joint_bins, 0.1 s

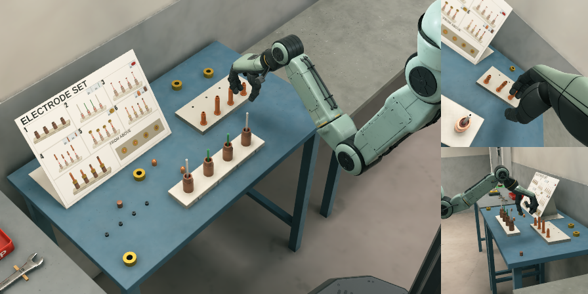R joints 28 15 108 6 -85 -8, 606 -235 146, 3 -1 -100, 95 -32 4, 36, tips 20 28 149, 30 83 151, 8 83 150, -14 48 79. Torso joints 734. Base. Camera 103 1056 1402, 28 -62 -74, -91 -41 0

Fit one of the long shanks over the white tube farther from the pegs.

129 133 120 128 130 127 64 128 128 128 128 127 128 128 128 128 128 128 128 128 128 128 128
